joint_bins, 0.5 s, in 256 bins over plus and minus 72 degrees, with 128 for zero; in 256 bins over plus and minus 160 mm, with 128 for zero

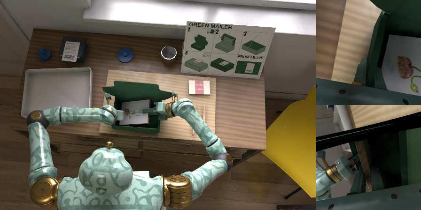R joints 43 46 -34 110 120 -74 59, 492 -116 98, 8 87 -49, -4 -49 -87, 12. L joints 94 22 -97 109 90 -98 115, 500 42 32, 29 -2 -96, -10 -100 -1, 10. Torso joints 212. Base. Camera 48 -162 1516, 32 -1 -95, -1 -100 0

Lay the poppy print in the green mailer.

138 127 118 130 118 122 144 109 128 128 128 128 128 128 128 21 128 128 128 128
